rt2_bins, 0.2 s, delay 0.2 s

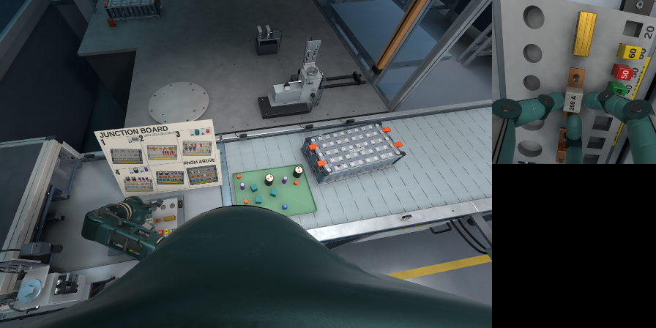R 323 354 60, -1 0 -100, -96 27 1, 24, tips 0 -22 152, 19 11 152, -14 8 150. Base. Camera 96 -5 843, 50 -4 -87, -8 -100 0

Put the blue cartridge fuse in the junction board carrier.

0 128 128 139 128 128 128 205 128 127 128 128 128 128 127 129 128 128 128 128
